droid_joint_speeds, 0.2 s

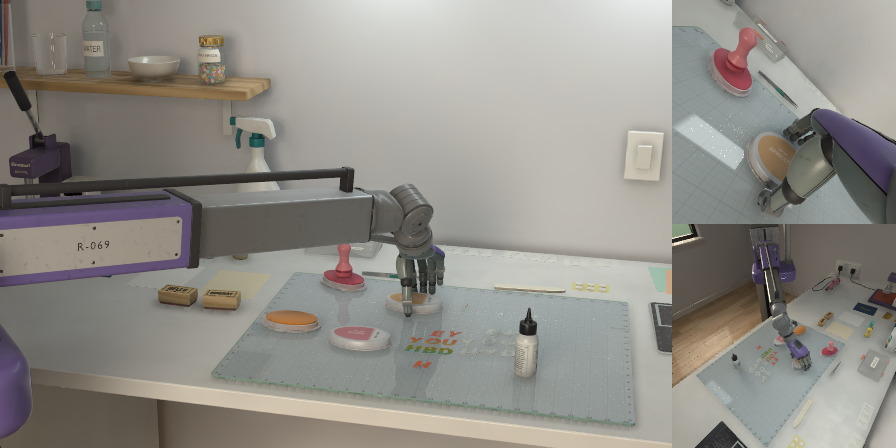R joints -3 85 287 27 -56 -52, 890 130 21, 4 -3 -100, 71 71 0, 85, tips 15 -2 122, 21 97 121, 4 98 123, -12 98 119, -28 96 101. Torso joints 654. Camera -149 -1307 709, 50 82 -30, 86 -52 1

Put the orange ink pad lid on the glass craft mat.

[0.00, 0.00, 0.000, 0.00, 0.00, 0.00, 0.20, -0.001, 0.035, 0.000, 0.000, -0.035, 0.003, 0.000, -0.031, 0.004, 0.000, -0.035, 0.000, 0.000, -0.010, 0.005, 0.000]
